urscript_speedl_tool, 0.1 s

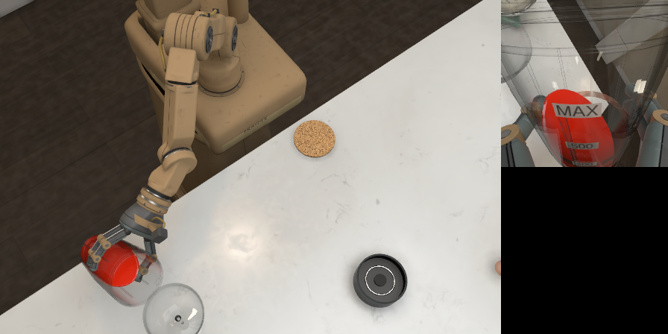R -255 923 218, -48 36 -80, -69 -72 9, 81, tips 0 -46 122, 10 49 124, -10 48 124. Camera 1114, -2 91 41, 100 2 0

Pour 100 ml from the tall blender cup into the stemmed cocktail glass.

speedl(in_tool([0.000, 0.000, 0.000, 0.00, 0.00, 0.00]), a=5)
rq_move(97)
set_thumb([0.000, 0.000, 0.000])
set_index([0.000, 0.000, 0.000])
set_middle([0.000, 0.000, 0.000])
